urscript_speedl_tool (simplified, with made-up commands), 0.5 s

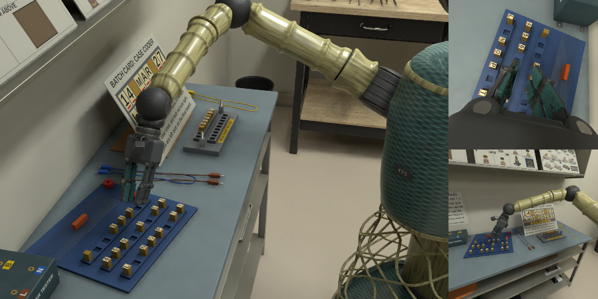R -216 836 1136, -20 85 -48, -92 0 38, 26. Base. Camera 939, 0 52 85, 100 -1 0

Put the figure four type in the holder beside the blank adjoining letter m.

speedl(in_tool([0.195, -0.020, 0.134, -0.04, 0.01, 0.06]), a=5)
rq_move(195)
set_base([0.000, 0.000, 0.000])
